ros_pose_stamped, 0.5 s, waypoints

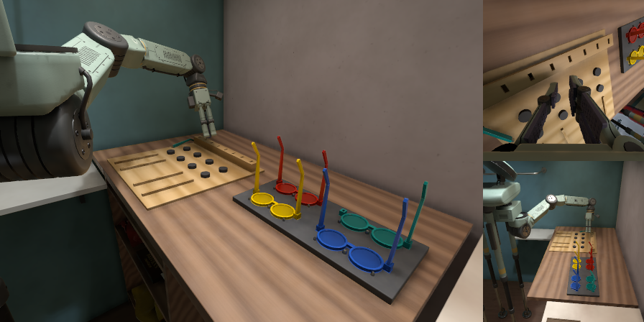R 722 312 889, -8 -47 -88, -38 -80 46, 20. Base. Camera 207 -403 1135, 64 67 -37, 73 -68 3
pose: {position: {x: 0.7216, y: 0.3118, z: 0.8887}, orientation: {x: 0.948, y: -0.199, z: 0.011, w: 0.246}}
gripper: {position: 0.0198}
base: {forward: 0.0000, left: 0.0000, turn_left: 0.000}

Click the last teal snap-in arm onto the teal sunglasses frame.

pose: {position: {x: 0.7207, y: 0.4235, z: 0.8926}, orientation: {x: 0.996, y: 0.027, z: -0.042, w: 0.071}}
